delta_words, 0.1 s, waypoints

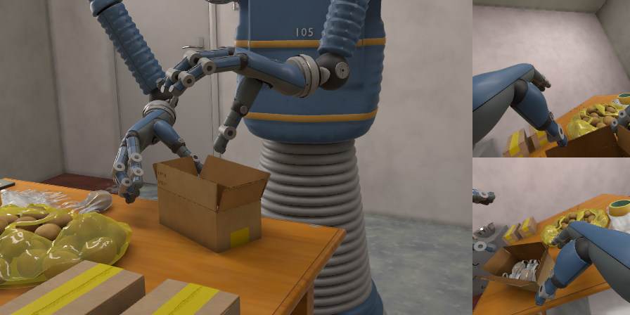R -167 361 1232, 51 60 -62, -77 0 -63, 154, tips 26 -17 196, 37 167 198, 7 168 200, -22 168 194. L -82 185 1061, -71 64 -28, 51 75 42, 154, tips 26 17 196, 37 -167 198, 7 -168 200, -22 -169 194. Camera 457, -1 25 97, 100 2 0

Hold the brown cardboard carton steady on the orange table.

R right 32 down 35 near 35 tipaway 0t500500500 L left 1 tipaway 0t500500500i500500500m500500500
